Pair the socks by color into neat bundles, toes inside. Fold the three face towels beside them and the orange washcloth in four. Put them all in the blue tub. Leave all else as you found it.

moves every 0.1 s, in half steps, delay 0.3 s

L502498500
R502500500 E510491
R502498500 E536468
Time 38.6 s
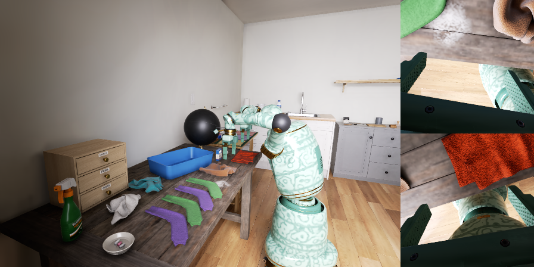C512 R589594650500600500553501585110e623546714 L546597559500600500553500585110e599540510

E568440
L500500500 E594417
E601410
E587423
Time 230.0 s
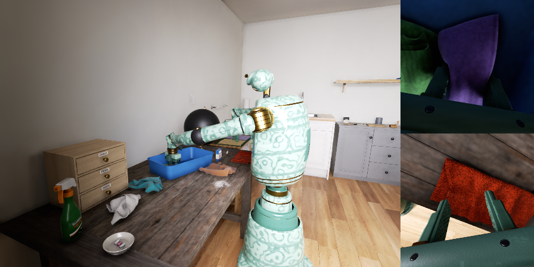C512 R573598666500600500477500597050e638545698 L459634590500600500571500430049e503561535

L502498499500500500508
hold
hold
L500500500
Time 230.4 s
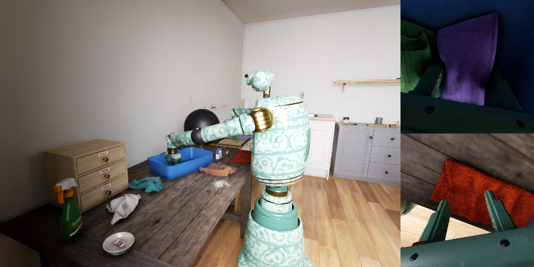C512 R573598666500600500477500597050e638545698 L460633590500600500571500430066e503561535

hold
hold
hold
L500476500
L500454500e487472486
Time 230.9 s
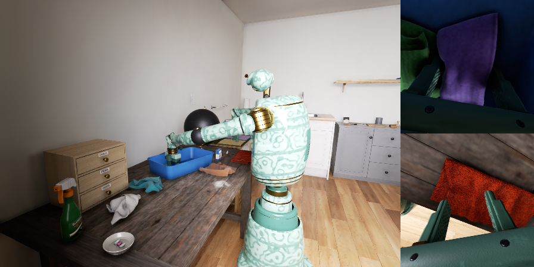C512 R573598666500600500477500597050e638545698 L459634590500600500571500430066e503561535

L499446498
L501446497
L503444501
L504442503
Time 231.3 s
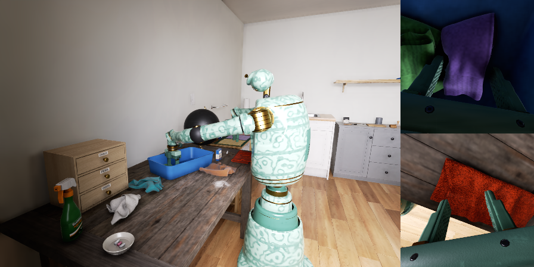C512 R573598666500600500477500597050e638545698 L459626590500600500571500430066e501557533

L505440502
L507438506
L508436507
L508440507
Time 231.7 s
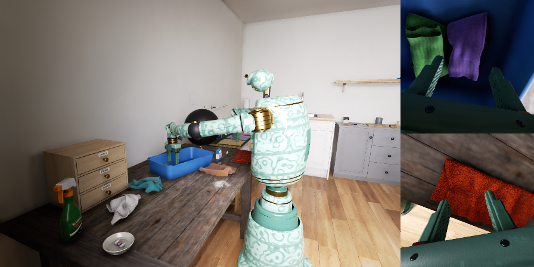C512 R573598666500600500477500597050e638545698 L460613591500600500571500430066e499551530

L506462504
hold
hold
hold
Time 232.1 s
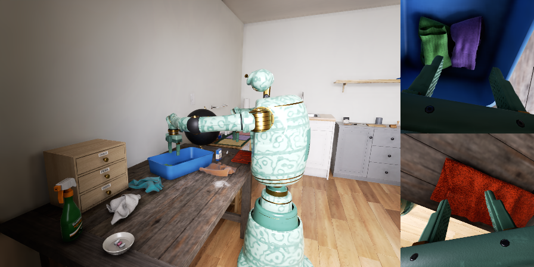C512 R573598666500600500477500597050e638545698 L462602592500600500571500430066e498545530

R501502484500496500500 L534498511500498500496
R501504469500492500497 L565496520500494500500
R500504462500492500500 L575496522500492500497
R500504462500492500500 L575498522500494500500e498486496
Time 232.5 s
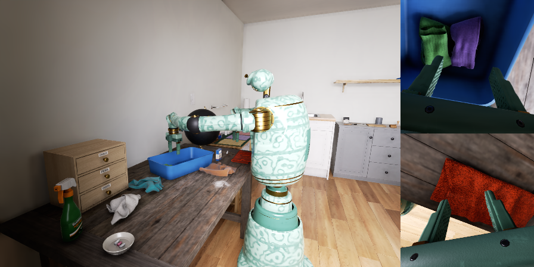C512 R573598664500600500476500597050e637545698 L464602593500600500572500430062e498545529

R502504462500492500500 L575498522499494498497
R502504462500492500500 L575496522499492498500
R501504464500492500500 L575498522499492498497
R499504465498492501497 L576498524500494500500
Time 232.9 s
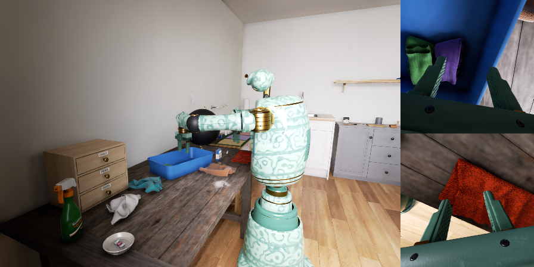C512 R573599656500600500470500595047e632547698 L480602598500600500575500434056e498543528

R497504466498492501500 L576496524500494500496
R499504478 L569496520499494498500
R499500494500498500500 L544498513499496498500
hold
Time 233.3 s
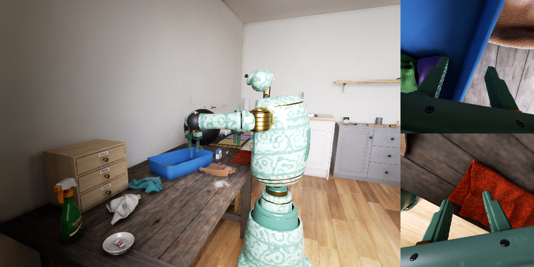C512 R573600649500600500464500593044e626550698 L496601604499600500579501439049e498541532

L502500499
hold
R502500499 B499500500
L502498499 B490500500
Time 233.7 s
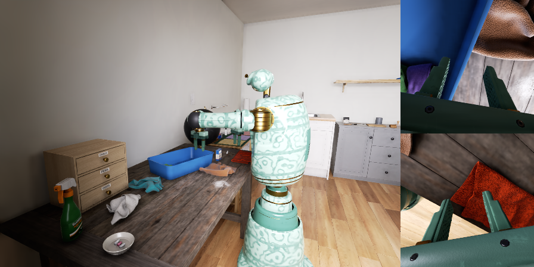C512 R573601648500600500463500593044e625550698 L502601605500600500580500440049e499540534

B475500500
B463500500
B459500500
B463500500
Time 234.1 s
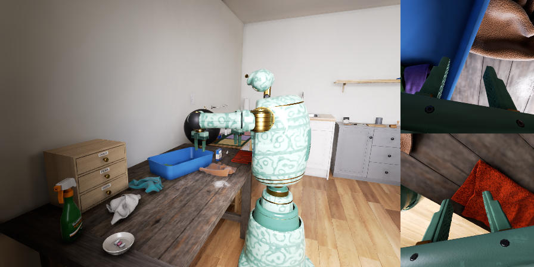C512 R577601646501600500463501593044e630550695 L506602603501600500580499440049e503540531

B476500500
hold
hold
hold
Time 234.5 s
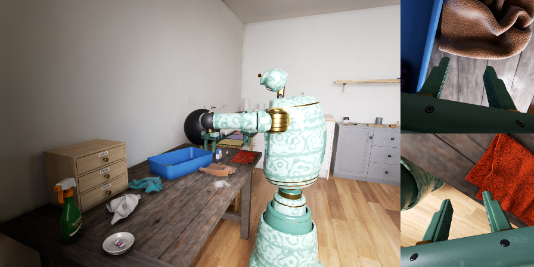C512 R592600639500600500463500593044e643550689 L521601596500600500580500440049e517540525

hold
hold
hold
hold
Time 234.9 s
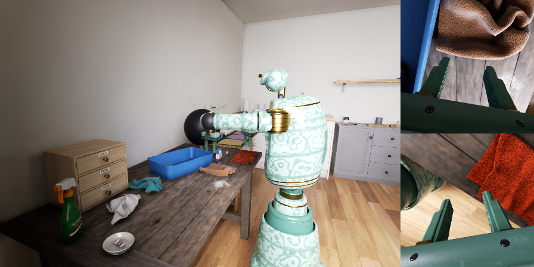C512 R591601639500600500463500593044e643550689 L520601596500600500580500440049e517540525

R487504491500496500496 L507502514500498500496
R476510482500492500500 L514504529500496500500
R469514481500490500500 L515506537500496500500
R468512480500488500500 L515504537500496500500
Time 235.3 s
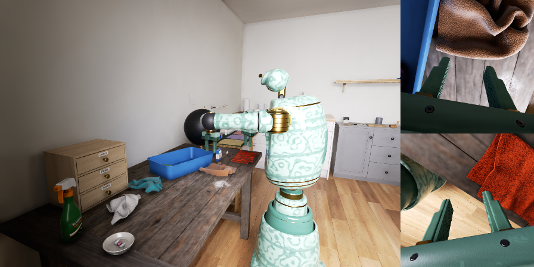C512 R590601638500600500462500593040e641551689 L521601598500600500580500440047e517540526

R470512479500488500500 L517504536500496500500
R470512479501490502500 L516506534500496500503
R471512481501490502500 L514506535502496499500
R471512481500490500500 L514504535503496501500
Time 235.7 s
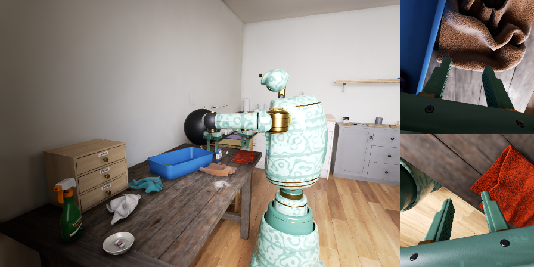C512 R583604634501600500455500589040e632555687 L524603606500600499582499443045e521541534

R470512479500490500500 L514504535501496502500
R473512480500490500500 L515504533500496500500
R483506488 L509502520
L503500507500498500503
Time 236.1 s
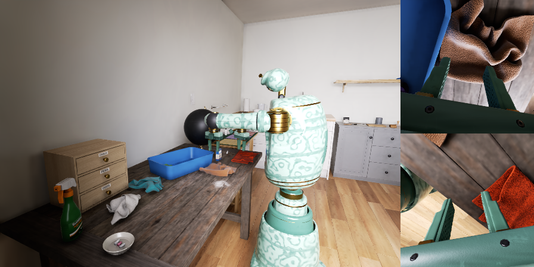C512 R576607630501600500448500585040e623558684 L527604614500600500584500446048e524542542

hold
hold
hold
hold
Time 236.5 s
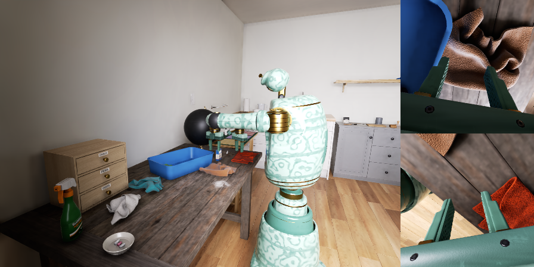C512 R574608628501600500446500584040e620559683 L528605616500600499585499447051e526542545

hold
hold
L504498498
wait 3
R498508490501508506500 L505498502501514502497
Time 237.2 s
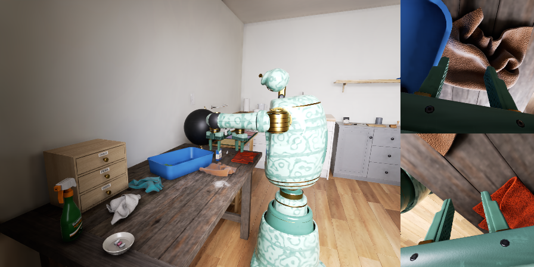C512 R574608628500600500446500584040e620559683 L528604616500600500585500447051e526542545

R498514481499516512500 L511500504502528504500
R499516478499518512500 L514500507502532504500
R497514479500520513500 L512500507501532502500
R495516480500520513500 L512502507501534502500
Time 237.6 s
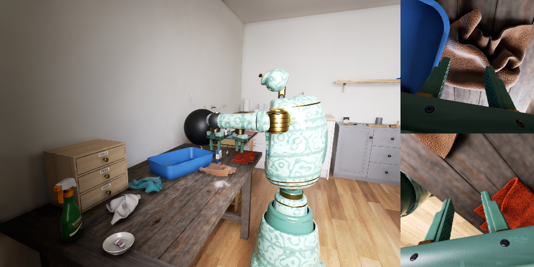C512 R574610627496600500451498587040e620561682 L529604617499600500579501438048e526543545

R495516480499518512500 L511504508502532504497
R495514480499518512500 L511504508502532504500
R496514482500520513500 L511504508501532502500
R494516483502520513500 L511504508500532504500
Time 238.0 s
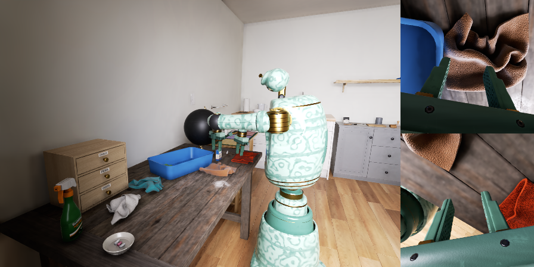C512 R572613622488599501465495593040e620565681 L532605619497600501561502421045e527545546

R492514484502520513500 L510506511502532504500
R492514484499518512500 L510506511501532502500
R493514486499518512500 L507506510502532504497
R493516486500520513500e499528485 L509506509502532504500
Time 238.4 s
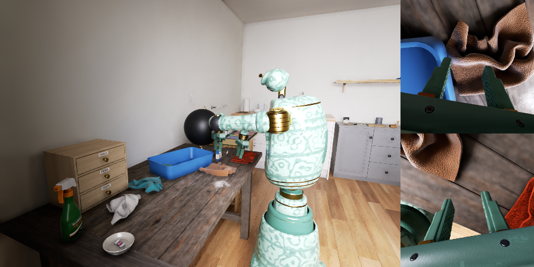C512 R571617619479598504480492598040e619569679 L534606621496600502539503408045e529547548

R491516486500520513500e499530483 L509508509502532504500
R490514487499516512500e499524485 L508512512500534504500
R489514485497514508500 L504516514500536504500
R489516485497514508500 L507522514500536504500
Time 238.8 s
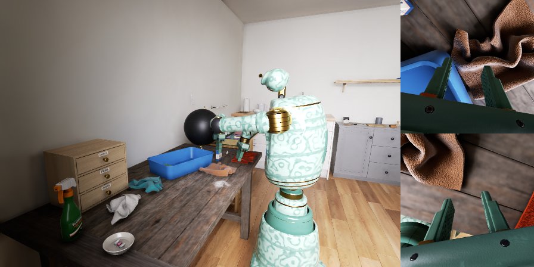C512 R569620616471595507496491600040e618574675 L536608623494600504516504401042e530550550

R487516486495514509500 L507528514501536506500
R487514486494514507500 L505532515499536507500
R488514488497514508500 L505534515498536505500
R489516490497514508500 L504538514500536504500
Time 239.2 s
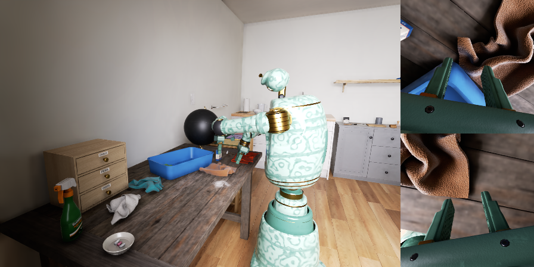C512 R566624613466594508507494600040e617579672 L537613626492600505488504401042e534554552

R489514492495514509500 L504538514501536506500
R493514494495514509500 L502534510501534506500
R496514495496514506500 L503532505500532504500
R498514496497508504500 L501530502502520504500
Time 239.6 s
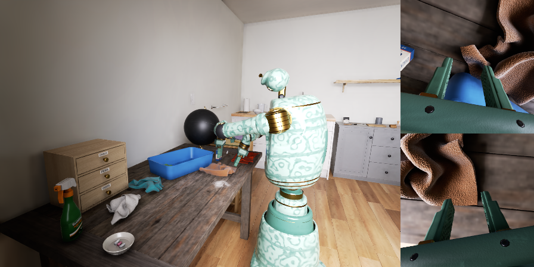C512 R563627611462592509518498598040e617583669 L537621629490599506461501408042e538559555

R499512498 L501528502501508502500
R500512500 L500526500
R502512499 L502524499
R502512499 L499524498
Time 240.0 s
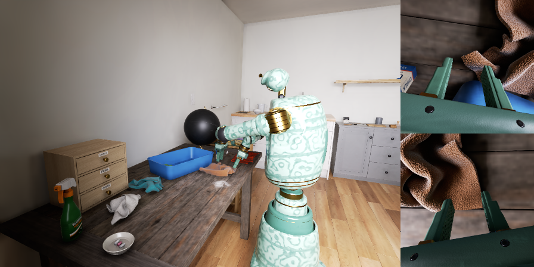C512 R562630610459591510525500597040e619585668 L537628630488599507446500416042e540563555

R500512500 L500524500
R500512500 L502524499
R502510499500500500497 L502520499
R502508499500500500496 L502514499
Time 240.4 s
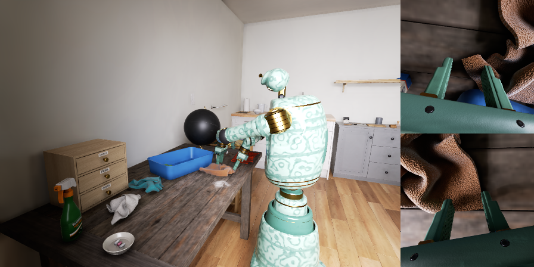C512 R562633610459591510525500597040e620586668 L537634630488599507446499416042e542566556

hold
R501508502500500500503
hold
R500508500501500497500
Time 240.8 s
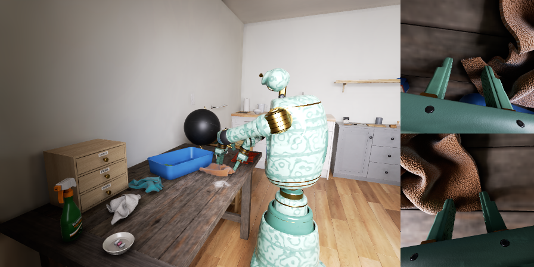C512 R562634610458590510525501597036e620586668 L537635630487599507446499416042e543567556

hold
hold
R500506500 L502508499
L502502499
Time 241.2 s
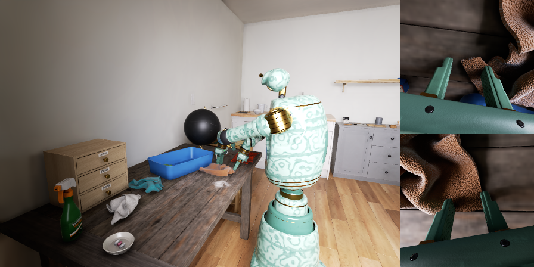C512 R562634610458590510525500597038e620587668 L537635630487599506446498416042e543567556

L500502500503498496500
hold
hold
R500504500500500500496 L502504499502500499496
hold
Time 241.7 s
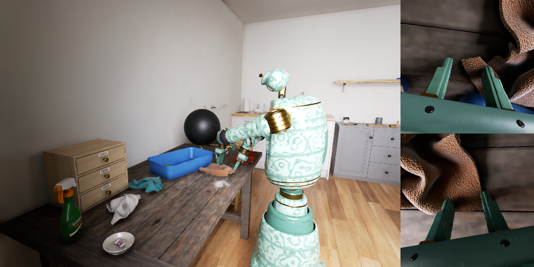C512 R562634610459590510525500597038e620587668 L537635630488599507447499415042e542567556

R501506502501500497497 L502504499499500498497
hold
L501504502
hold
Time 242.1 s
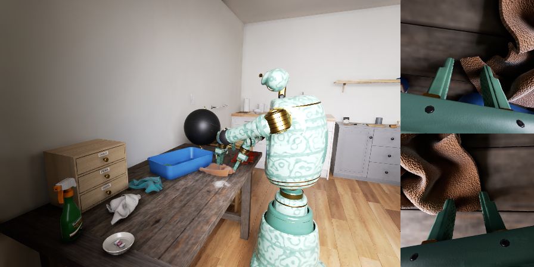C512 R562634610458590510525501597032e620587668 L537635630488599507446499416036e542567556

R501504502500500500496 L503504501502500499496
hold
R501506502502500499497 L501504502502498499497
hold
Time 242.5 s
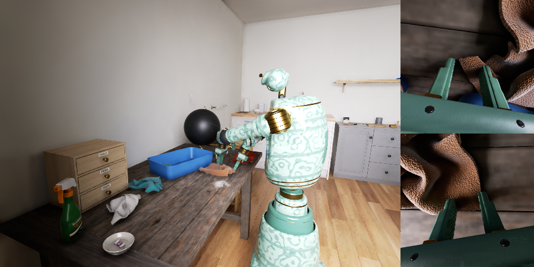C512 R562634610459591510525501597028e620586668 L537635630488599507446499416032e542567556

hold
hold
R500504500500500500496 L503504501502500499496
hold
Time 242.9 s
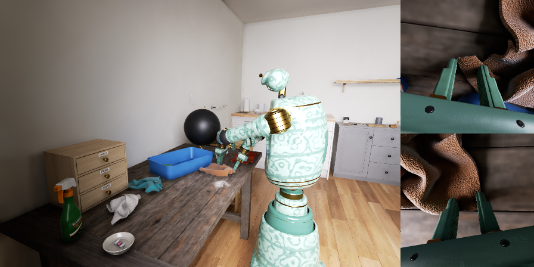C512 R562634610459590510524500597026e620587668 L537635630488599507447499415030e542567556

R501506502 L503504501499500498497
hold
L501504502502500499500
R501506502501500497500
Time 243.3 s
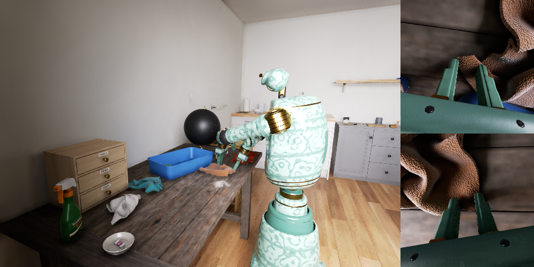C512 R562634610458590510524501597022e620587668 L537635630488599507447499415023e543567556

R501506502501500497496 L502504499502500499496
hold
R501504502500500500497 L501504502499500498497
hold
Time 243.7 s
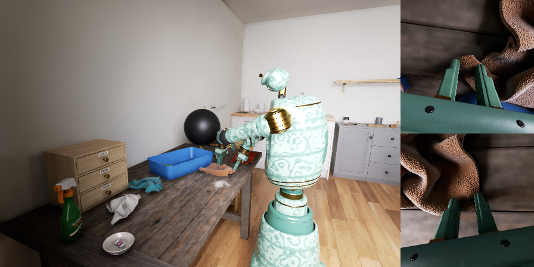C512 R562634610459591510524500597018e620587668 L537635630488599507447500415019e542567555

hold
hold
R502506499501500497496 L503504501502500499496
hold
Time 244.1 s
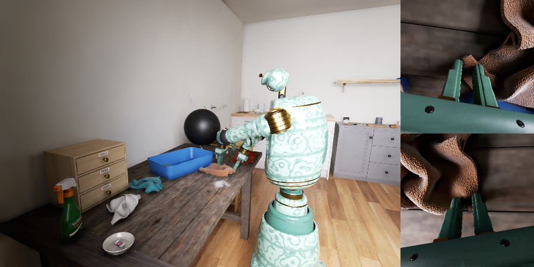C512 R562634610458590510524501597016e620587668 L537635630488599507447499415016e543567556

R501504502500500500497 L502504499500500500497
hold
hold
hold
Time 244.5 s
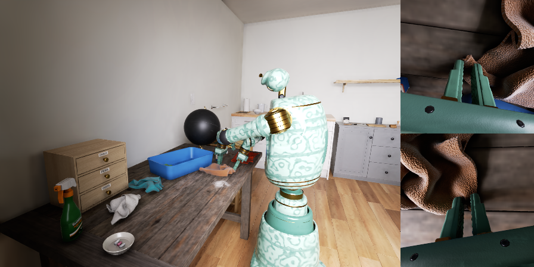C512 R562634610458590510524500597009e620587668 L537635630488599507447499415010e542567556

R502506499501500497497 L503504501502500499497
hold
L500504500499500498504
R502506499
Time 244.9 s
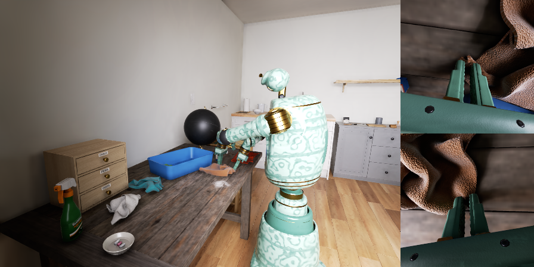C512 R562634610458590510524500597005e620587668 L537635630488599507447499415004e542567556

hold
L502504499502500499497
hold
L500504500500500500505
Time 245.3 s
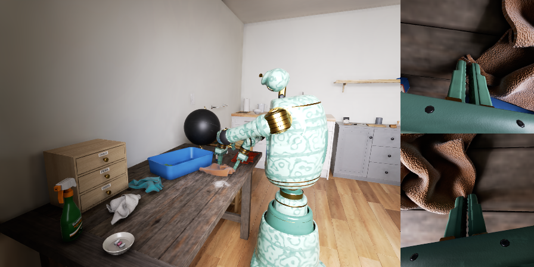C512 R562634610458590511524500597005e620587667 L538635630488599507446499416007e543567556

hold
hold
R500500500500500500500 L500500500
hold
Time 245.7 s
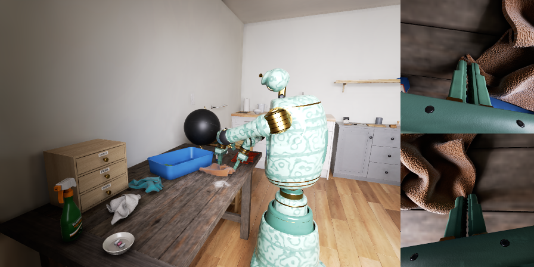C512 R562634610458590511524500597005e620587667 L538635630488599507446500416005e542567556

R500502500500500500503
hold
hold
R500502500499500498497 L500502500500500500497
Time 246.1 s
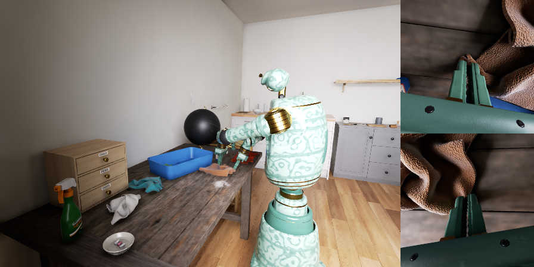C512 R562633611458590511524500597006e620587668 L538635630488599507446500416005e542567556

hold
hold
hold
hold
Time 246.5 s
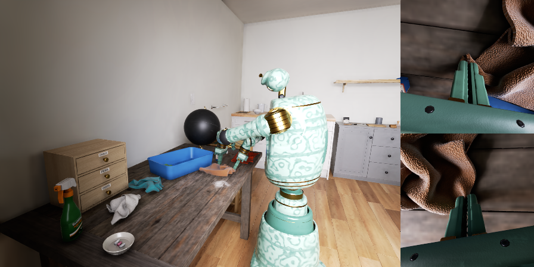C512 R562633610458590510524500597004e620587668 L537635630488599507446500416002e542567556

R500502500500500500505 L500502500500500500505
R503500501502498499500 L500500500
R504494503503494496500 L501494497
R504488505502492495500 L500486496
R506478508503490492500 L499476494
R510472511503490492500 L498468492
R510470513503490492500 L498464490
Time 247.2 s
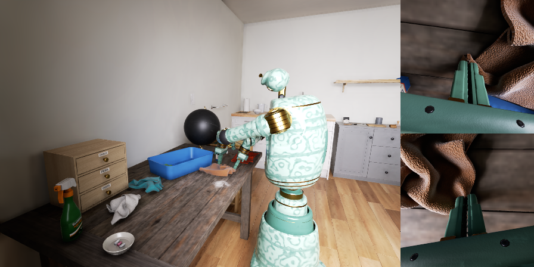C512 R563632611460591510521499598004e620585668 L537633630488599507446500416002e541566555

R509470514504488494500 L498464490502494499500
R509470514506484493500 L496466486502484499500
R507470514506480490500 L497466484501476497500
R506470517506478490500 L495464480503474496500
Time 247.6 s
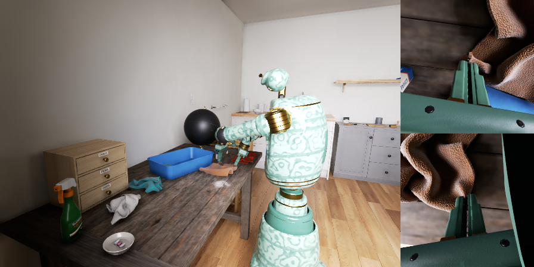C512 R565626614464593509513495599004e619581672 L537626628488599508448500415002e537563553

R503470521506478490500 L495464476503474496500
R501470522507480492500 L493462470502472499500
R500468522506480493500 L491462467501472497500
R499466527505478491500 L492460464501474497490
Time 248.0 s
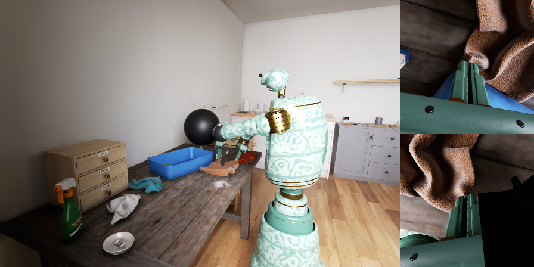C512 R566619618469595508496490599004e618574676 L536618624488599508465504406002e532559548

R500472522505482491500 L494466468501478497500
R499486512505490496500 L496482482
L498496496500496500500
hold
